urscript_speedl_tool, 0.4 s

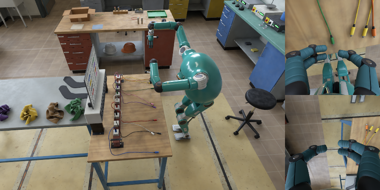R 79 1042 1819, -1 100 0, 7 0 -100, 24, tips 0 -21 129, 12 20 130, -12 20 131. L 92 1203 1407, 0 100 0, 22 0 98, 24, tips 0 21 129, 12 -21 130, -12 -20 131. Base. Camera 1300, -1 70 71, 100 1 0

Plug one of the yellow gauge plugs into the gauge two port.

speedl(in_tool([0.000, 0.000, 0.000, 0.00, 0.00, 0.00]), a=5) # right
rq_move(206) # right
set_thumb([0.000, 0.000, 0.000]) # right
set_index([0.000, 0.000, 0.000]) # right
set_middle([0.000, 0.000, 0.000]) # right
speedl(in_tool([-0.001, -0.001, 0.000, 0.00, 0.00, 0.00]), a=5) # left
rq_move(206) # left
set_thumb([0.000, 0.000, 0.000]) # left
set_index([0.000, 0.000, 0.000]) # left
set_middle([0.000, 0.000, 0.000]) # left
set_base([0.000, -0.138, -0.002])
